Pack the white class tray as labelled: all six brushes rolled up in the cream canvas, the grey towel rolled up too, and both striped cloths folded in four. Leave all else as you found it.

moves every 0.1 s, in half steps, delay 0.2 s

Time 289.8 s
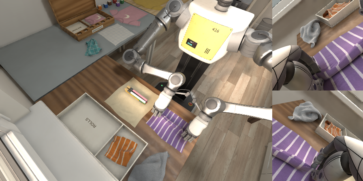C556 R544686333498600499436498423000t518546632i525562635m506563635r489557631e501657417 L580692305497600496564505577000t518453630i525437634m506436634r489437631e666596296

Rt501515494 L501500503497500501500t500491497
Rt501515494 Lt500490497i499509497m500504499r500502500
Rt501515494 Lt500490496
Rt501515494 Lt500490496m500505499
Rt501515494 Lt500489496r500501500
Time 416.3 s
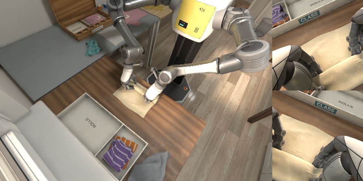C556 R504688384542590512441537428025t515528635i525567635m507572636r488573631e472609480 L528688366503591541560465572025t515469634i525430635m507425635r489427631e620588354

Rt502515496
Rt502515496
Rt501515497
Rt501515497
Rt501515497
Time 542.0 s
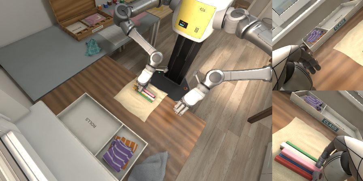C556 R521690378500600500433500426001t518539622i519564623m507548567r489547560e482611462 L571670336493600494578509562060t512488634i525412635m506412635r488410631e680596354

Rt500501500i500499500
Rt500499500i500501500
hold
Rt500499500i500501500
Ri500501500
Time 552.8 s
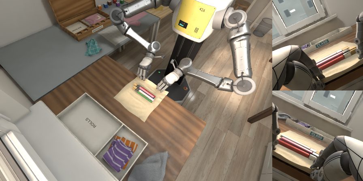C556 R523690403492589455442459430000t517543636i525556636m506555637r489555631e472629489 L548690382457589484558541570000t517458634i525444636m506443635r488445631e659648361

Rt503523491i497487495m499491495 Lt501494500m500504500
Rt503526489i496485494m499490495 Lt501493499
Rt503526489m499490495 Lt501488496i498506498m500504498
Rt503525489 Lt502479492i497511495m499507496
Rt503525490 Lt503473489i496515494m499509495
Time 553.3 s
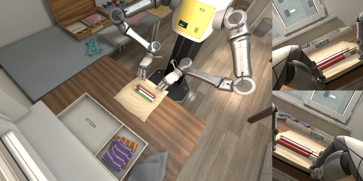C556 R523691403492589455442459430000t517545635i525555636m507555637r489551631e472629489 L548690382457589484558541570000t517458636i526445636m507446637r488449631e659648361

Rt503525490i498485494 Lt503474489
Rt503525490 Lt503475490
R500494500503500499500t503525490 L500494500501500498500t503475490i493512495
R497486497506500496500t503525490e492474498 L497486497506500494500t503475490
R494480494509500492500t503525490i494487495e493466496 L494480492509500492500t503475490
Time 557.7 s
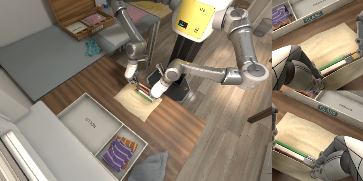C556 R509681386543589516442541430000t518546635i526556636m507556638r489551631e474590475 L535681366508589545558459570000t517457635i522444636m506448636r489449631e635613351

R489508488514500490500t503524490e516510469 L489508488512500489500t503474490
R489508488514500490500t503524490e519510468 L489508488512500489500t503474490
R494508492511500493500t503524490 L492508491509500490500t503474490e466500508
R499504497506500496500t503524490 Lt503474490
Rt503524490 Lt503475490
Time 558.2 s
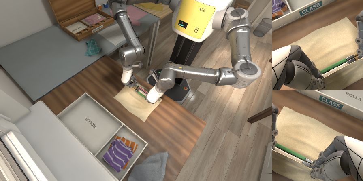C556 R507684383552581527447555436000t518546635i526556636m507556638r489551631e478592468 L532684362518581556553444564000t517456635i522443636m506448636r489449631e627613352

Rt503524490 Lt503475490
Rt503524490 Lt503475490
Rt503524490 Lt503475490
Rt503524490 Lt503475490
Rt503524490 Lt503475490
Rt503524490 Lt503475490
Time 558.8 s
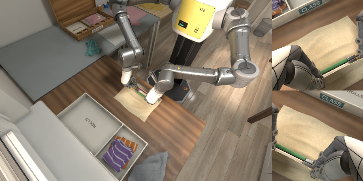C556 R507684383552581528447556436000t518546635i526556636m507556638r489551631e478592468 L532683362518581556553444564000t517456635i522443636m506448636r489449631e626613352

Rt503524490 Lt503475490
Rt503524490 Lt503475490
Rt503524490 Lt503475490
Rt503524490 Lt503475490
Rt503524490 Lt503475490
Rt503524490 Lt503475490
Rt503524490 Lt503475490
Rt503524490 Lt503475490
Rt503524490 Lt503475490
Rt503524490 Lt503475490
Rt503524490 Lt503475490
Rt503524490 Lt503475490
Rt503524490 Lt503475490
Rt503524490 Lt503475490
Rt503524490 Lt503475490
Rt503524490 Lt503475490
Rt503524490 Lt503476490
Rt503524490 Lt503476490
R500498500t503524490 L500498500503500499500t503476490
R495500496506500496500t503524490 L497500497506500496500t503476490
R492502493509500492500t503524490 L494502494509500492500t503476490
R492504491511500491500t503524490 L493504489511500491500t503476490
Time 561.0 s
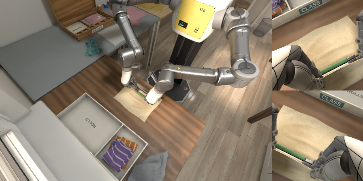C556 R506684383553580528447557437000t518546635i526556636m507556638r489551631e478593467 L532683362518580557552443563000t517455635i522443637m506448636r489449631e625613353

R494504492511500491500t503524490 L492504491511500491500t503476490
R494502492509500492500t503524490 L494502492509500490500t503476490
R496500494508498494500t503524490 L496500494506500494500t503476490
Rt503524490 L499498497503500497500t503476490
R501498503501500498500t503524490 L499498502t503476490
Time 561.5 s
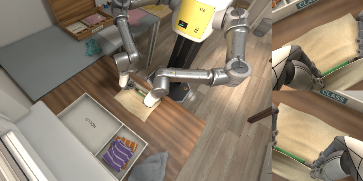C556 R504685380559573536452567443000t518546635i526556636m507556638r489551631e482598461 L530684360525572565547433557000t518455635i522442637m506448636r489449631e618614355

R499498502t503524490 L501498503t503476490
Rt503524490 Lt503476490
Rt503524490 Lt503476490
Rt503524490 Lt503476490
Rt503524490 L500498500t503476490
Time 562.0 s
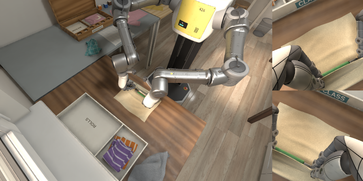C556 R504685380560571537454568443000t518546635i526556636m507556638r489551631e482598461 L530684359525572565547432556000t518455635i522442637m506448636r489449631e617614355

R498500499t503524490 L497500497t503476490
R495500496t503524490 L495500496t503476490
Rt503524490 Lt503476490
Rt503524490 Lt503476490
Rt503524490 Lt503476490
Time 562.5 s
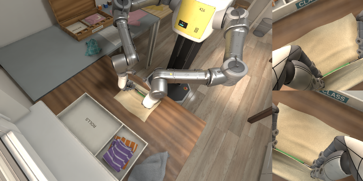C556 R503685379560571537454568443000t518546635i526556636m507556638r489551631e483599460 L529685358525571565547432556000t518455635i522442637m506448636r489449631e616614356

Rt503524490 Lt503476490
Rt503524490 Lt503476490
Rt502522491i496485494m499490494r500501500 Lt503477491i500518493m500507496r500499500
Rt501511495i498493497m499497496r499506501 Lt501488494i501510496m501500497r500494500
Rt499496498i499505499m499506497r500510500 Lt499503498i501494500m501489500r500490500
Rt498488499i499510499m499509498r500513500 Lt498511499i498494498m500489500r500487500
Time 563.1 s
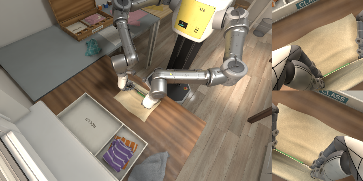C556 R503685379560571537454568443000t518547635i526556636m507556638r489552631e483599460 L529685358525572565547432556000t518455635i526444636m506447636r488448631e616614356

Rt498487500i499511499m500510499r500510500 Lt498512500i500489499m500487500r500489500
Ri500507500r500506500 Li500492500m500494500
Rt499497500i500502500m500502500 Lt500503501i500496501
hold
Ri500499500 Lt500499500
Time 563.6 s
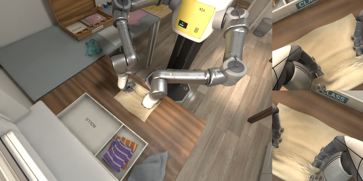C556 R503685379560571537454568443017t516534634i525568635m506567635r489567631e483599460 L529685358525572565547432556017t516466634i525433635m507433635r488433631e616614356

hold
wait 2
R499496497496500505500t500499500i500502500m500502500r500502500 L499496497494500504500t500502500i500498500m500499500r500499500
R496494494491500510500t500498500i500503500m500503500r500503500 L496494494491500510500
R494494494486500512500t500498500r500503500 L496494492488498511500t500503500i500497500m500497500r500497500
R494496494486500512500t500498500i500502500m500502500r500503500 L496496494486500510500t500501500i500499500m500499500r500499500
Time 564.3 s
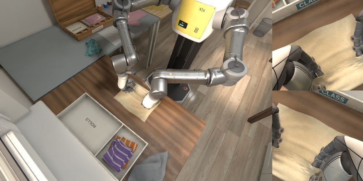C556 R503685378558573535452566442018t516533634i525568635m506568635r489568631e482598461 L528685358524574563548435558018t516466634i525432636m507432636r488432631e617614355

R494494494486500510500t500497500i500502500m500503500r500503500e497492503 L493496496486500510500t500503500i500497500m500497500r500497500
R494494494489500509500r500502500e500490500 L494496494488500511500
R497496497492500506500 L497496495493500508500
hold
hold
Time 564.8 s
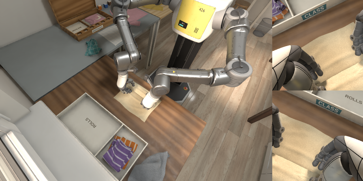C556 R500684376551582526446554435026t515530634i525571635m506572635r489572631e481594464 L526684355516582554554447565025t515470634i525429636m507429636r488428631e621614354

hold
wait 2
R503498503
hold
hold
L501498503
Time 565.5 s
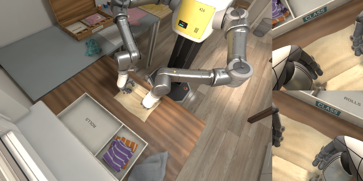C556 R501684376550583526446553434026t515529634i525571635m506572635r489572631e480594464 L526684355515583554554447565026t515470634i525428636m507429636r488428631e621614354

hold
R499496502499500502500t500498500i500503500m500502500r500502500 L502498501498500499500t500501500i500499500m500499500r500499500
R492492499496498511500 L501492490489502501500t500502500i500497500m500497500r500497500
R482488496493494521500r500502500 L502488480480506504500t500501500i500499500m500499500r500499500
R478488495491494522500t499497500i500503500m500503500r500503500 L502488475475506505500t499504500i500497500m500496500r500496500e501484498
R479490493489494522500 L499490477475506505500t500501500i500499500m500499500r500499500
R480494491489496520500t499496500i500504500m500504500r500504500 L496492480477504507500t499504500i500496500m500496500r500496500
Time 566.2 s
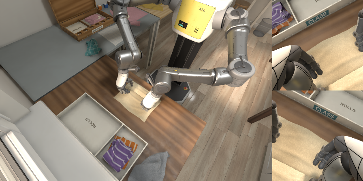C556 R497683375539589523443544431031t515527634i525575635m506575635r489575631e480591464 L526683350515589543557456569030t515472634i525426636m507426636r488426631e622611353

R482496490488498519500t500498500i500502500m500502500r500502500 L494496481480502510500t500501500i500499500m500499500r500499500
R485498487484500516500t499496500i500504500m500504500r500504500 L491498482484502512500t499504500i500496500m500496500r500496500
R487500487483500513500t500498500i500502500m500502500r500502500 L490500486483500513500t500501500i500499500m500499500r500499500
R487504487483500513500t499496500i500504500m500503500r500504500 L489504488483500513500t499504500i500496500m500496500r500496500
R487506487483500513500t500498500i500501500r500502500 L489508488485500514500t500501500i500499500m500500499r500499500
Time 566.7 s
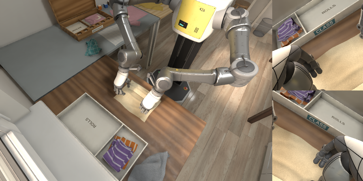C556 R491683371524596512438525425041t514522634i525580635m506580635r489580631e479591465 L523682344508596525562475574038t514476634i525422636m507422636r488421631e625612352

R490510486483500513500t499496500i500503500m500503500r500503500 L488510486485500514500t499504500i500496500m500497500r500497500
R492514487483500513500t500498500i500501500r500501500 L488512486483500513500t500501500i500499500m500499500r501500500
R490514486484500512500t499497500i500503500m500503500r500503500e501532498 L488514486483500513500t499504500i500497500m500496500r500496500e499522504
R489516488486500512500r500502500 L489514488485500514500t499504500i500497500m500496500r500496500e501528504
R494510494491500508500 L496510494
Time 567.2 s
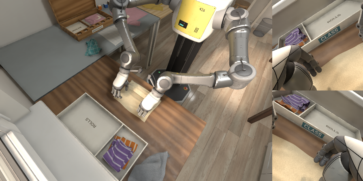C556 R487686366511599497437505423049t513518634i525583635m506584635r489584631e478597467 L519686339496599511564495577045t514480634i525418636m507419635r489418631e627617353

L500504500497498503500
hold
hold
hold
hold
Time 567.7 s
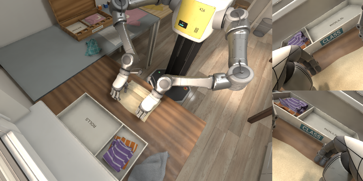C556 R486687364508599494437500423051t513517634i525585635m506585635r489585631e478600467 L518687338492599506564500577051t513483634i525416636m507415636r489415631e627620353

R499498502
hold
R499498502
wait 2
R501504503 L502504501
R501510503 L502510501
R503512503497500501500 L501514503
R503512503 L501512503
R501514503 L503512503499500502500
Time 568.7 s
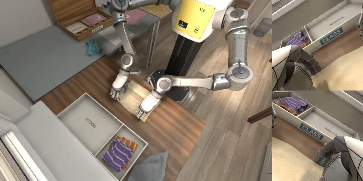C556 R486689364508599493437500423051t513517634i525585635m506585635r489585631e478601468 L518689338492599506564500577051t513483634i525416636m507415636r489415631e627622354

R501512503 L503512503
hold
hold
R501502503
Lm499500500
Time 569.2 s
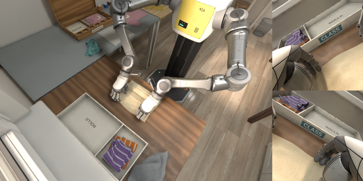C556 R486692365507599492436499423051t513517634i525585635m506585635r489585631e478604468 L518691338491599506564501577051t513483634i525416636m507416635r489415631e628623354

Rt500502500i500498500m500499501r500498500 L501502503t500498500i500502500m499501500r500502500
R503502503t500504500m500500501r500496500 L503502505t500495499r500505500
R504502506500500500500t501513498i500493499m500497500r500495500 L504502506500500500500t501489499i500506499m500503500r500506500
R506502508t502522496i499488498m500494499r500496500 L504502506t501481497i499510498m500505499
R506502508500500500500t502524494i499486497m500491498r500496500 L506502506498500499500t502476494i499514497m500509498r500503500
R504500508t501518495i499489498m500491499r500495500 L506500508t501480495i499512498m500509499r500504500
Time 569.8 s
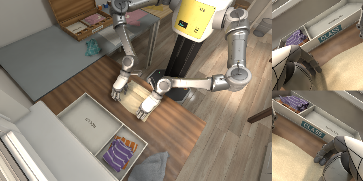C556 R487692365507599492437498423033t515530632i524577634m507582635r489580631e478604468 L519692339491599506564502577036t515472633i524423635m506418635r489421631e628624354

R504500508t498488504i501505502m500502502r500499500 L506500508t500487496i500509498m500508499r500506500
R504498506499500502500i501507503m500501502r500498500 L504498506499500502500t499495499i500506499m500506500r500506500
R506500506t497486504i501504502m500498501r500497500 L504498506t497518506i501493503m500497502r500501500
R506500506t499497501i500498501r500496500 L504498506m500499502r500501500
R506502506498500499500t500501500i500496500m500496500r500496500 L504498506t498510504i501495502m500498502r500502500
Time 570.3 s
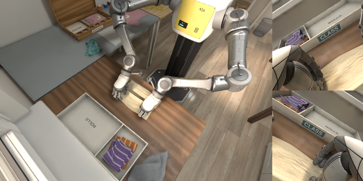C556 R488692366506599491436497423030t515530634i525575635m507577635r489575631e477604469 L520692340490599504564503577009t518456630i524434633m506428634r489427631e630625354

R504502506i500496500m500496501r500497500 L504500506t500494499i500504499m500501500r500505500
R504502506t500502501i500496500m500496501r500496500 L504502506t501484496i499509498m500504499
R504502506499500502500t500502501i500497500m500496501 L506502506499500502500t502478492i499513496m500507498r500504500
R506502506t500502501i500496500m500495500r500496500 L506500506t501483493i499510497m500507498
R506502506t500501500m500499500r500495500 L504498506t500490496i499507498m500505499r500503500
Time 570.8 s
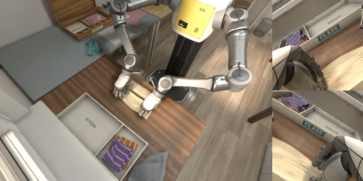C556 R488692368505599490436496423020t516533634i525569636m507570636r489569631e476605470 L521692341490599504564504577002t518452630i524438633m506430634r489432631e631625354

R506502506498500499500t501509497i499493498m500497499r500493500 L504498506498500499500t499496499i499504499m500502500
R506502506t502518494i499488496m500494498r500494500 L504498506t499495498i499505498m500501500r500502500
R506502508t502523491i498486495m500493497e502502494 L506498508499500502500t497514505i501494502m500497502r500502500
R506500508499500502500t501516494i499491497 L506498508499500502500t498510505i501498502m500500502r500505500
R506498506t500513495i499491497m500497500r500499500 L506498506m500501502r500505500
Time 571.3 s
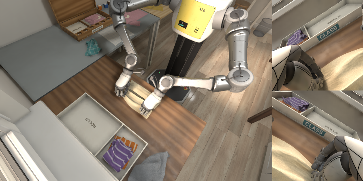C556 R490692369505599490436495423000t518546631i524559633m507562633r489561631e476605471 L522692343489599503564505577000t519451630i524438633m506434633r489435632e632626353

R504498506t500513495m500498500r500499500 Lt500500502i500503501m500503501r500506500
Rt500513494i498489496m500497500r500498500 Lt500498501i500504500m500504500r500506500
Rt501514494i498488496m499496499r500497500 Lt500497500i500505500m500505500r500506500
Rt501514494 Lt501496500i500505500m500505500r500506500
Rt501515494i498487495 Lt501496500i500505500m500505500
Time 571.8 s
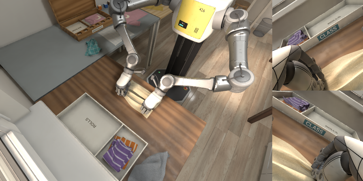C556 R490692370505599489436495423000t518548631i524560634m506560633r489559631e476605471 L523691343489599503564505577002t517457634i525440635m506438635r489445632e633626353

Rt501515493m500497499r500499500 Lt501496500i500505500m500505500
Rt501516493 Lt501495500i500506499m500505500
Rt501515493m500497499 Li500506499m500505500
Rt501516493m500497499 Lm500505500
Rt501516493i498486495r500499500 Li499503499m500501500
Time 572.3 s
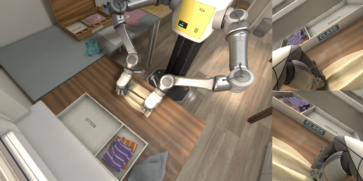C556 R490692370504599490436495423000t518548631i524560635m506558633r489557631e476605471 L523691343489599503564505577000t518454636i526444636m506444636r489449632e633626353

Rt501516493 Lt502485495i497508497m500503498
Rt501516493m500497499 Lt503475491i496513495m500505497
Rt501517493m500496499 Lt503471487i496516493m499507496
Rt501517493i498486494 Lt503472487
Rt501517492r500499500 Lt503474488m499506497
Rt501517492i498485494 Lt502477490m500505498
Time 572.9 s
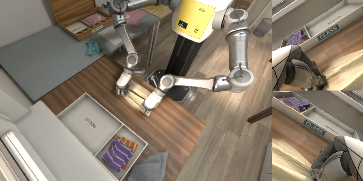C556 R490692370505599490436495423000t518548632i524560635m506558633r489556631e476605471 L523692343489599503564505577000t519448634i530446636m506447634r489449632e633626353

Rt501517492 Lt502478490
Rt501517492 Lt502479490i491515494
R500500500t501517492 L500500500t502479490
R497500497t501518492 L497500497t502479490e491496501
R494498494t501518492 L494500494t502479490i492519492e487494502
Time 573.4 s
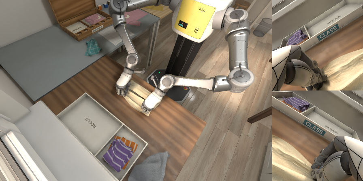C556 R490692370504599490436495423000t518548632i524560635m506558634r489555631e476605471 L523692343489599503564505577000t519445633i529443636m506451633r489449632e633626353

R492498491t501518492m500496498 L492498491t502479490
R494498492t501518492 L492498491t502479490
R494498492t501518492 L494498494t502480490i491515493
R494498492t501518492 L494498494t502480490
R494498492t501518492r500499500 L494498492t502480491
